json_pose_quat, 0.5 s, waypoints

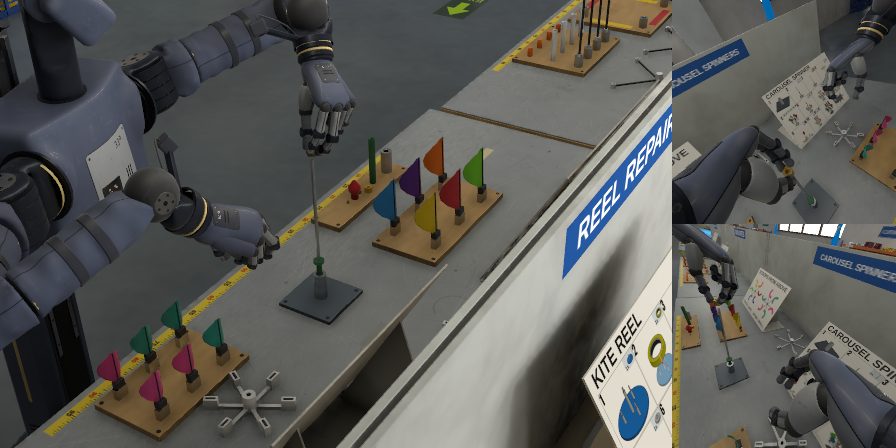R 418 -156 269, -17 38 -91, 91 42 0, 33, tips 15 23 124, 24 70 125, 6 70 125, -10 40 66, -21 39 59. L 443 94 317, -18 -23 -96, -79 62 0, 9, tips 15 -34 124, 24 -57 125, 7 -58 125, -10 -41 60, -22 -40 55. Base. Camera 983 -1290 1139, -29 78 -55, 95 31 -5
{"right": {"position": [0.418, -0.156, 0.269], "rotation": [0.180, -0.526, -0.823, -0.117], "gripper": 0.033, "thumb": [0.015, 0.023, 0.124], "index": [0.024, 0.070, 0.125], "middle": [0.006, 0.070, 0.125], "ring": [-0.010, 0.040, 0.066], "little": [-0.021, 0.039, 0.059]}, "left": {"position": [0.443, 0.094, 0.317], "rotation": [0.131, 0.433, -0.889, 0.065], "gripper": 0.009, "thumb": [0.015, -0.034, 0.124], "index": [0.024, -0.057, 0.125], "middle": [0.007, -0.058, 0.125], "ring": [-0.010, -0.041, 0.060], "little": [-0.022, -0.040, 0.055]}, "base": [0.000, 0.000, 0.000]}

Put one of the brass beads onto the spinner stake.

{"right": {"position": [0.417, -0.156, 0.269], "thumb": [0.015, 0.022, 0.124], "index": [0.024, 0.071, 0.125], "middle": [0.006, 0.071, 0.125], "ring": [-0.010, 0.041, 0.065]}, "left": {"position": [0.443, 0.092, 0.157], "rotation": [0.120, 0.430, -0.891, 0.081], "gripper": 0.000, "thumb": [0.015, -0.040, 0.123], "index": [0.023, -0.055, 0.124], "middle": [0.007, -0.056, 0.124]}}
